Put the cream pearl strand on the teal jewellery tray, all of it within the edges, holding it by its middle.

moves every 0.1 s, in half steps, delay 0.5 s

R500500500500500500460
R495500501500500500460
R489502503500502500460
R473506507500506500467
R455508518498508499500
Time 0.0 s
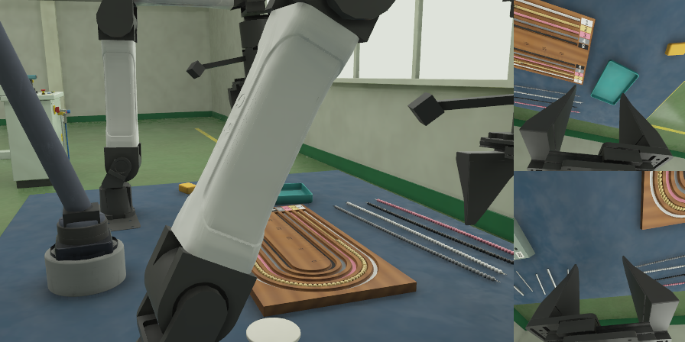C512 R561540364498600500464499593075 L494526483499600499466500594075

R433508529498508499500
R412508537498510499500
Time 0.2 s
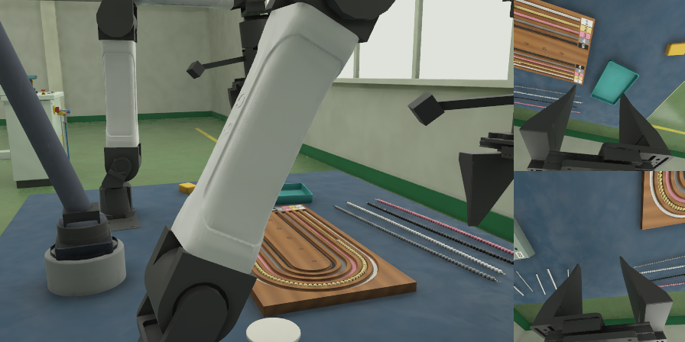C512 R561540364498600500464499593045 L494526483499600499466500594075

R397512540498512499500
R387518544498514499500
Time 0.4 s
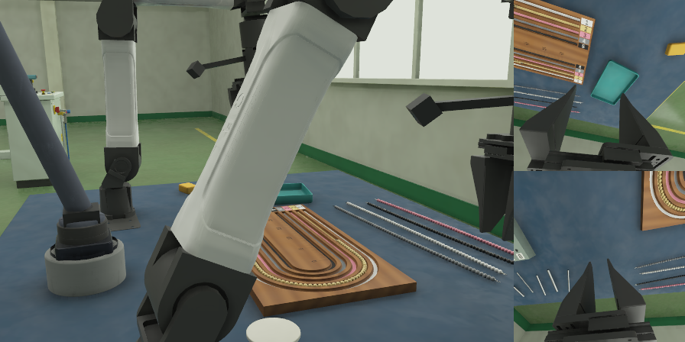C512 R560541365497600500466499594012 L494526483499600499466500594075

R389526545498514499500
R395532543498514499500
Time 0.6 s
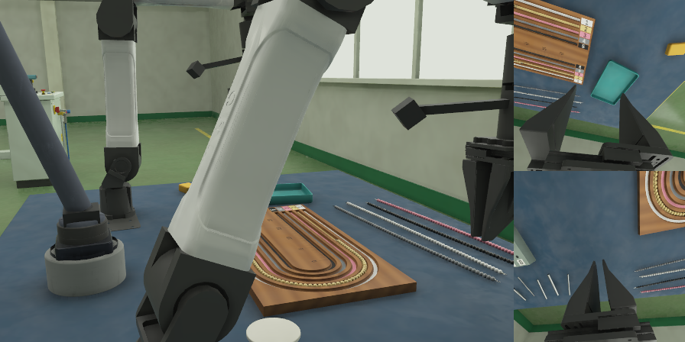C512 R554542367497600499468500595012 L494526483499600499466500594075

R406536536498514496500
R421536529498512496500
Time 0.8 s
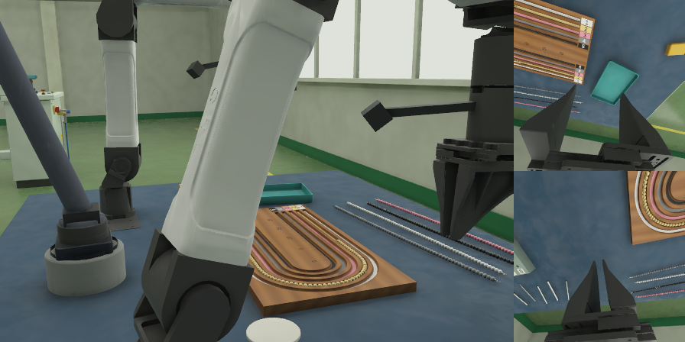C512 R543543372497600499472500596012 L494526483499600499466500594075

R441530522499510497500
R460522514498506499500
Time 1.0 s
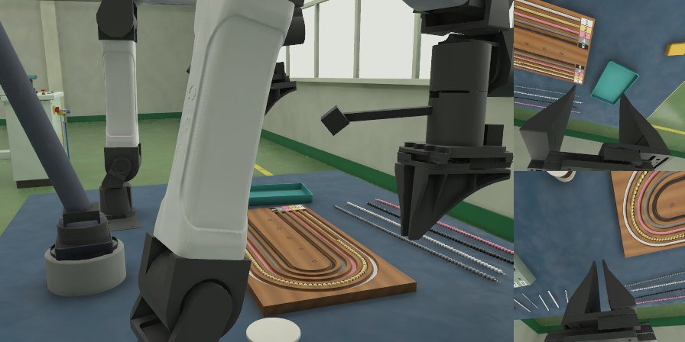C512 R536544375497600499475500597012 L494526483499600499466500594075

R478514506498504499500
R489506503
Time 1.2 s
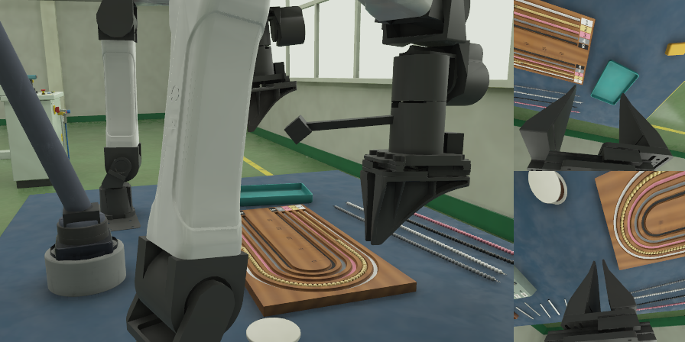C512 R528547378497600498479501598012 L494526483499600499466500594075

hold
hold
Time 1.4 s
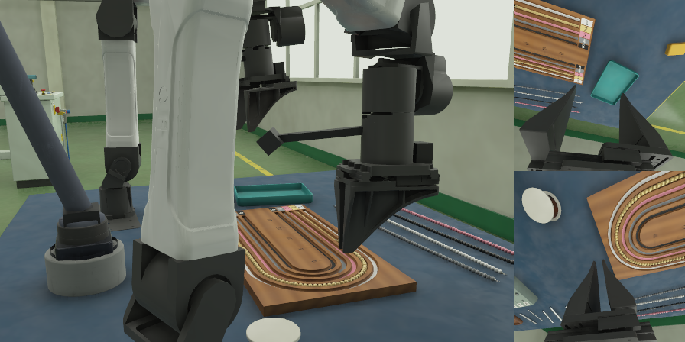C512 R522550380498600498482501598012 L494526483499600499466500594075

hold
R501502503501500498500
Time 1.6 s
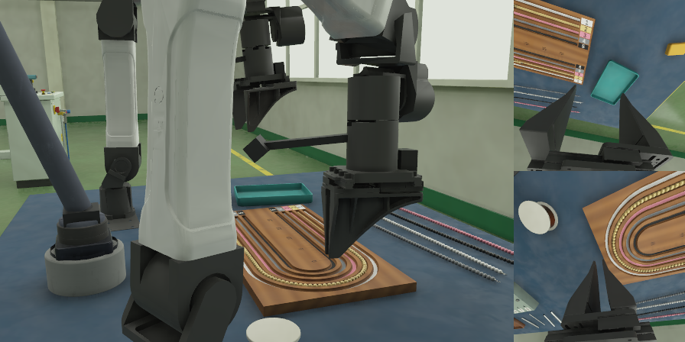C512 R520552381498600498483502599012 L494526483499600499466500594075

R501506505504498498500
R502510513
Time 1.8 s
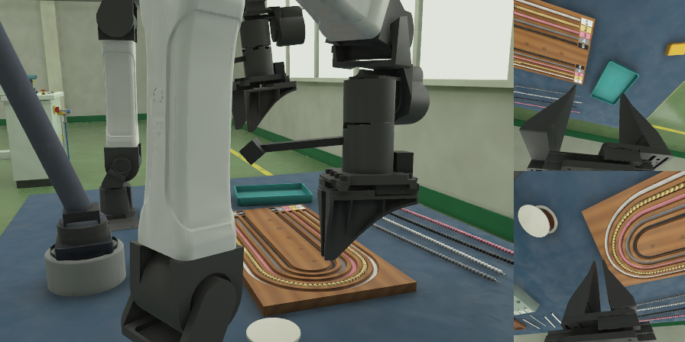C512 R519552381498600498484502599012 L494526483499600499466500594075

R501516519504496498500
R501524526506496497500
R500530528506496497500
R500534525508496498500
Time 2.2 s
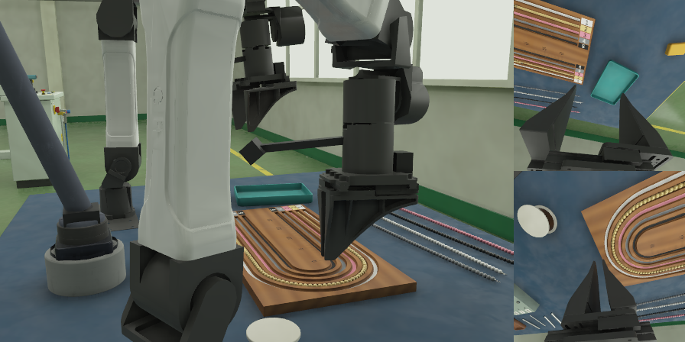C512 R519552382498600498484501599012 L494526483499600499466500594075

R498534520505496499500
R499530511504496500500
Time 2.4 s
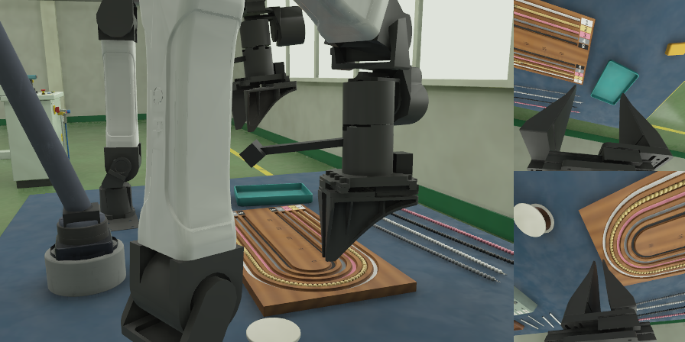C512 R520553383499600500483500598012 L494526483499600499466500594075

R497522505504498500500
R496514502
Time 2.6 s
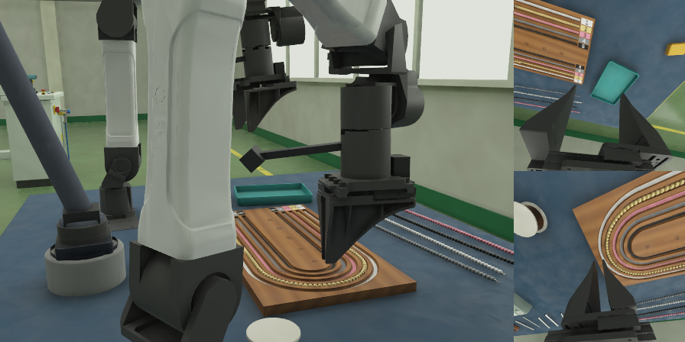C512 R520555385500600502482498598012 L494526483499600499466500594075

hold
R498502499500498500500
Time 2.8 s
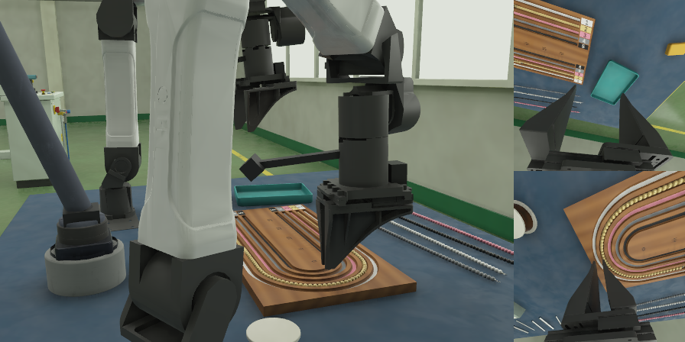C512 R520558387501600504480497598012 L494526483499600499466500594075

hold
hold
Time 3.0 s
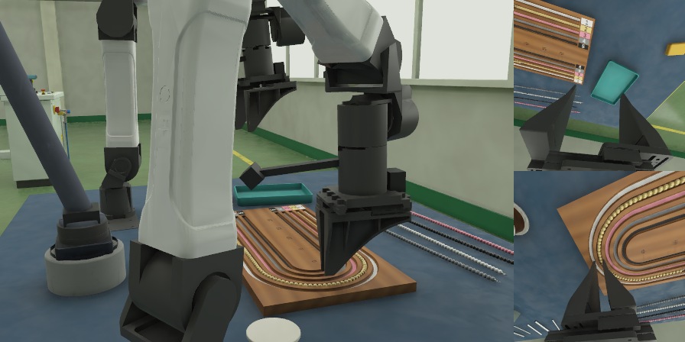C512 R520560388501600505480495598012 L494526483499600499466500594075

R499504502
R499508502
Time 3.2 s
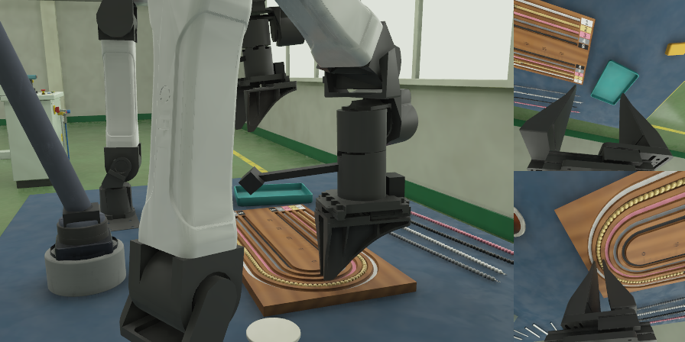C512 R520561388501600505479495598012 L494526483499600499466500594075

R499514502
R497518501501498503500
R497522501
R496522500
R498522499502498501500
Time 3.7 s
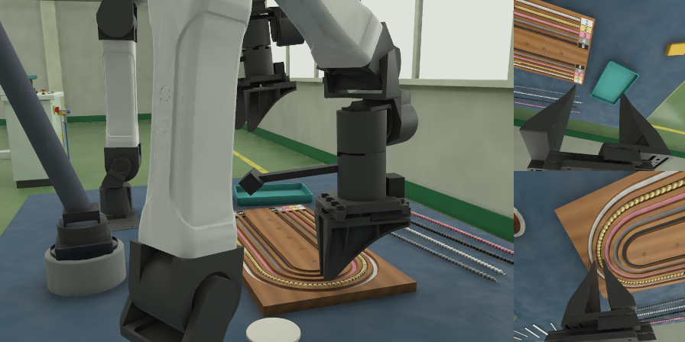C512 R520561388502600506479495598012 L494526483499600499466500594075

R498524499
hold
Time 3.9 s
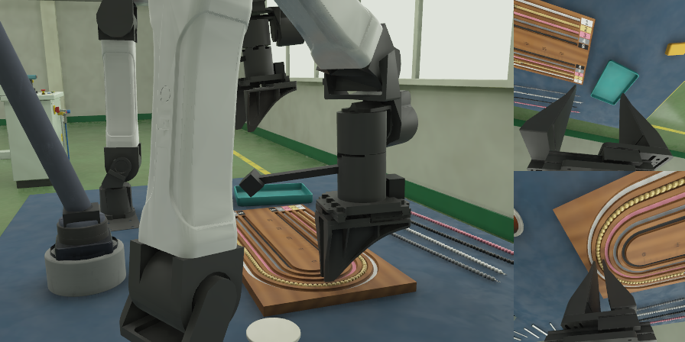C512 R520562388502600506480495598012 L494526483499600499466500594075

R498526499
hold
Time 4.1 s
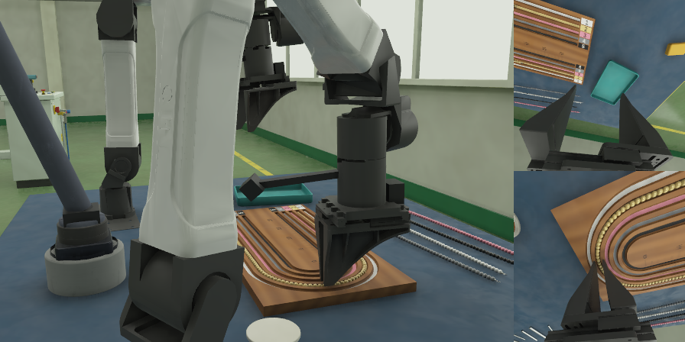C512 R520563388501600506479494598012 L494526483499600499466500594075

hold
R498524499500498500497
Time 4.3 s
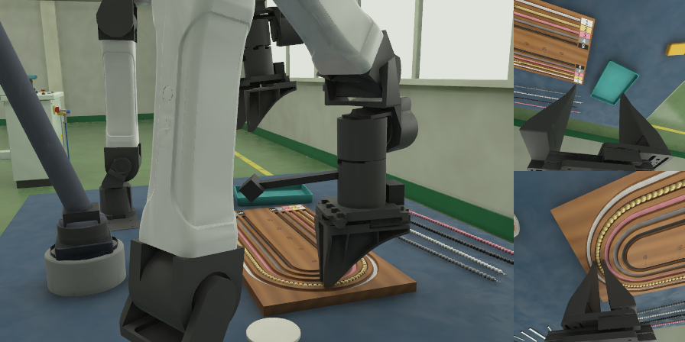C512 R520563388501600506479494598012 L494526483499600499466500594075

hold
R498526499500500500497
hold
R498522499
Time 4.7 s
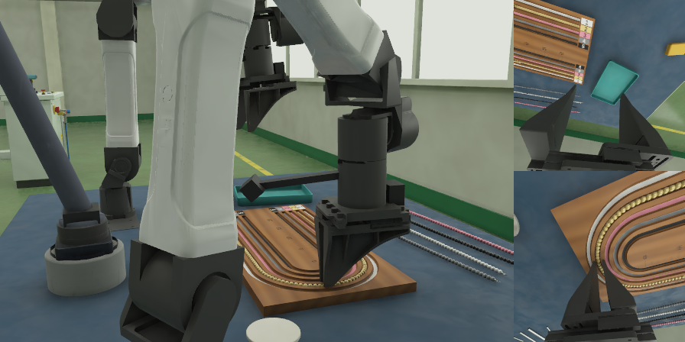C512 R520563388501600507479494597012 L494526483499600499466500594075

R498514496
R495500497
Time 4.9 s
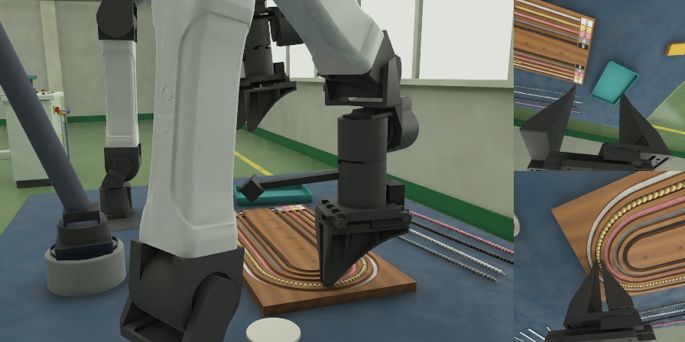C512 R520563388501600506478494597008 L494526483499600499466500594075

R495482497499500502509
R497464501
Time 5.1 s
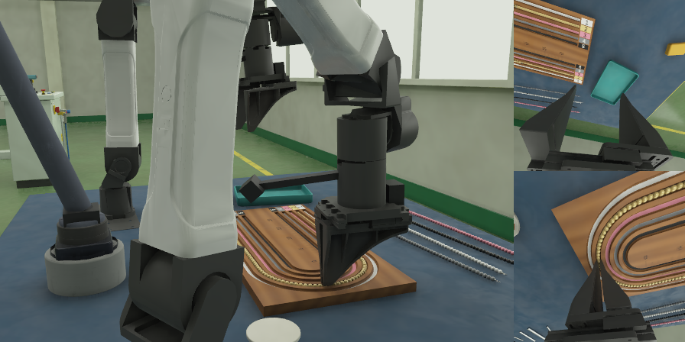C512 R520563388501600507478494597004 L494526483499600499466500594075

R499448511
R503446515
R500454516
R499470511
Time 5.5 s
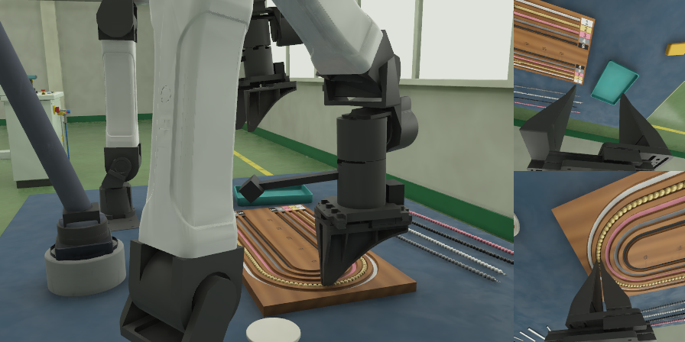C512 R520562388501600507478494597005 L494526483499600499466500594075

R499484506
hold
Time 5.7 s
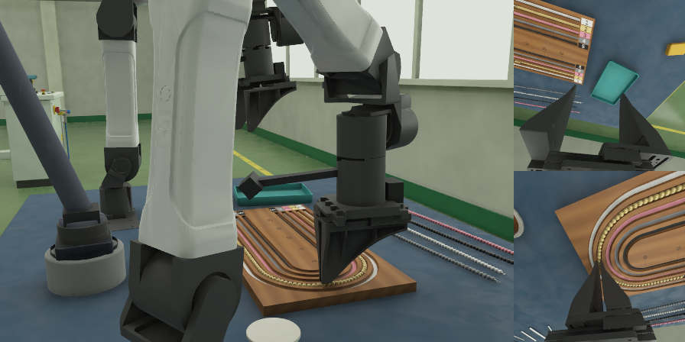C512 R519560388500600506478494597005 L494526483499600499466500594075

hold
hold
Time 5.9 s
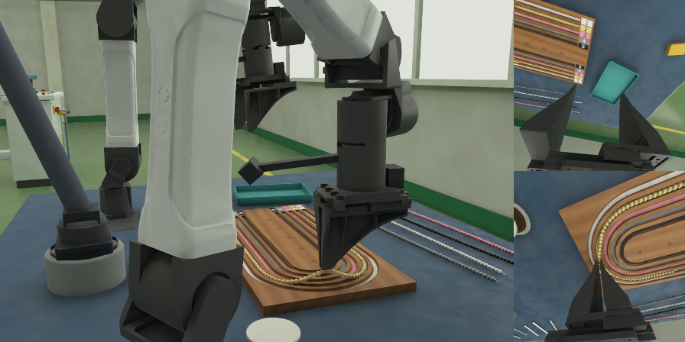C512 R520555389500600506478494597005 L494526483499600499466500594075

R500490504503498499500 L501498498499502495460
R500482509504498498500 L505498496498506487460
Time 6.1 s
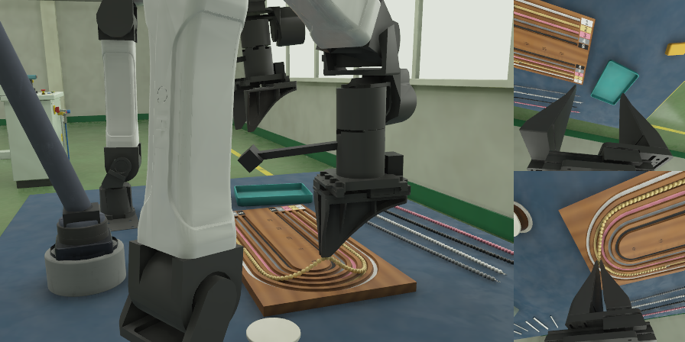C512 R519553390500600506478494597004 L494526483499600499466500594075

R500470516507494495500 L510494490495510481460
R500456525510492494500 L516490488493514475500
